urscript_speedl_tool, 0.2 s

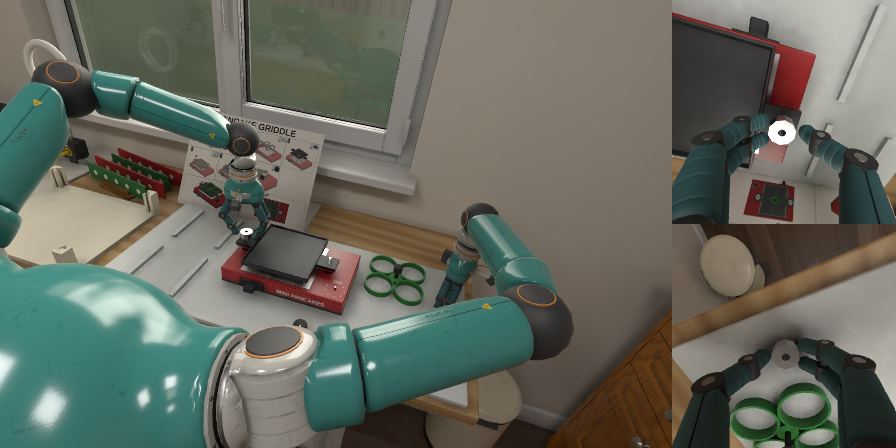R 336 602 597, 0 100 0, -56 0 -83, 30, tips 0 -23 145, 12 23 146, -12 23 146. L -164 525 703, 0 100 0, -100 0 8, 32, tips 0 25 145, 12 -24 146, -12 -24 146. Base. Camera 636, 6 56 82, 99 -11 0

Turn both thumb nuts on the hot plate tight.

speedl(in_tool([0.000, 0.000, 0.000, 0.00, 0.00, 0.00]), a=5) # right
rq_move(211) # right
set_thumb([0.000, 0.019, 0.000]) # right
set_index([0.000, -0.015, 0.000]) # right
set_middle([0.000, -0.015, 0.000]) # right
speedl(in_tool([0.000, 0.000, 0.000, 0.00, 0.00, 0.00]), a=5) # left
rq_move(189) # left
set_thumb([0.000, 0.000, 0.000]) # left
set_index([0.000, 0.000, 0.000]) # left
set_middle([0.000, 0.000, 0.000]) # left
set_base([0.000, 0.000, 0.00])
